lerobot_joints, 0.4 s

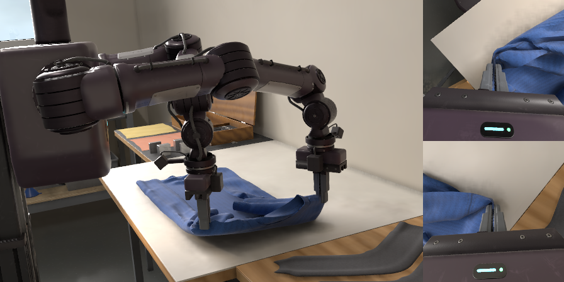R joints 95 -3 -119 39 -74 26 -84, 627 -58 887, 0 0 -100, 63 -78 0, 2. L joints 98 -4 -104 103 -74 5 168, 324 -85 887, 0 0 -100, 48 88 0, 4. Torso joints 710. Base. Camera 93 -1078 1307, 25 94 -22, 96 -27 -8
{"right_j1.pos": 95.1, "right_j2.pos": -3.3, "right_j3.pos": -119.4, "right_j4.pos": 39.3, "right_j5.pos": -74.3, "right_j6.pos": 25.8, "right_j7.pos": -84.0, "right_grip.pos": 2, "left_j1.pos": 98.2, "left_j2.pos": -3.5, "left_j3.pos": -103.9, "left_j4.pos": 103.3, "left_j5.pos": -74.3, "left_j6.pos": 4.5, "left_j7.pos": 167.6, "left_grip.pos": 4, "t1.pos": 709.7, "forward.pos": 0.0, "left.pos": 0.0, "turn_left.pos": 0.0}

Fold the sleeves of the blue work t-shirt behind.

{"right_j1.pos": 95.0, "right_j2.pos": -3.4, "right_j3.pos": -119.4, "right_j4.pos": 38.8, "right_j5.pos": -74.4, "right_j6.pos": 25.7, "right_j7.pos": -83.4, "right_grip.pos": 0, "left_j1.pos": 97.9, "left_j2.pos": -4.1, "left_j3.pos": -103.7, "left_j4.pos": 102.7, "left_j5.pos": -74.5, "left_j6.pos": 4.5, "left_j7.pos": 168.5, "left_grip.pos": 0, "t1.pos": 709.7, "forward.pos": 0.0, "left.pos": -0.1, "turn_left.pos": 0.0}
